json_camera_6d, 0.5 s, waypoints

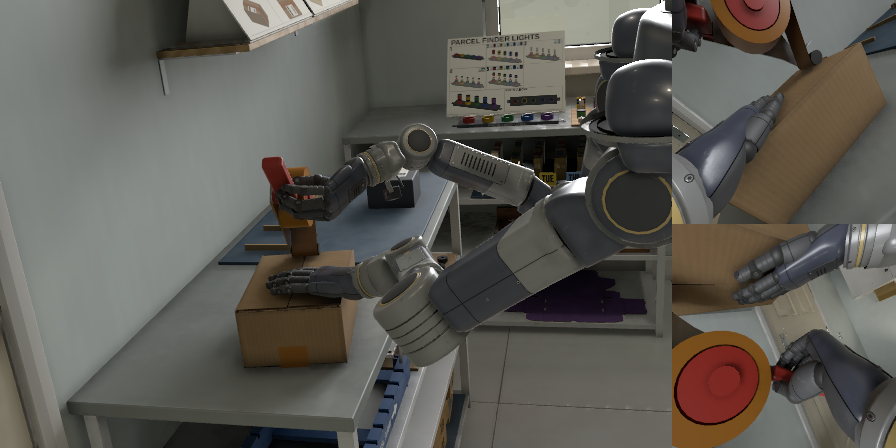R -85 -49 1374, -98 -9 16, -17 81 -56, 17, tips 13 26 125, 21 56 124, 4 60 125, -11 62 120, -28 63 110. L -26 162 1413, -29 79 54, 81 51 -31, 29, tips 54 -104 74, 27 -144 97, 5 -153 102, -17 -145 98, -40 -123 85. Base. Camera 668, -11 -94 -33
{"right": {"position": [-0.085, -0.049, 1.374], "rotation": [0.080, 0.573, 0.815, -0.165, 0.814, -0.556], "gripper": 0.017, "thumb": [0.013, 0.026, 0.125], "index": [0.021, 0.056, 0.124], "middle": [0.004, 0.060, 0.125], "ring": [-0.011, 0.062, 0.120], "little": [-0.028, 0.063, 0.110]}, "left": {"position": [-0.026, 0.162, 1.413], "rotation": [0.514, -0.342, 0.786, 0.806, 0.505, -0.307], "gripper": 0.029, "thumb": [0.054, -0.104, 0.074], "index": [0.027, -0.144, 0.097], "middle": [0.005, -0.153, 0.102], "ring": [-0.017, -0.145, 0.098], "little": [-0.040, -0.123, 0.085]}, "base": [0.000, 0.000, 0.000]}

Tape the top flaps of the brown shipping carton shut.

{"right": {"position": [-0.089, -0.018, 1.333], "rotation": [0.091, 0.535, 0.840, -0.153, 0.841, -0.519], "gripper": 0.002, "thumb": [0.030, 0.072, 0.102], "index": [0.021, 0.049, 0.122], "middle": [0.004, 0.055, 0.123], "ring": [-0.011, 0.056, 0.118], "little": [-0.035, 0.058, 0.109]}, "left": {"position": [-0.023, 0.173, 1.415], "rotation": [0.512, -0.334, 0.791, 0.811, 0.490, -0.319], "gripper": 0.027, "thumb": [0.056, -0.103, 0.075], "index": [0.026, -0.142, 0.099], "middle": [0.005, -0.148, 0.108], "ring": [-0.017, -0.141, 0.101], "little": [-0.040, -0.123, 0.085]}, "base": [0.000, 0.000, 0.000]}
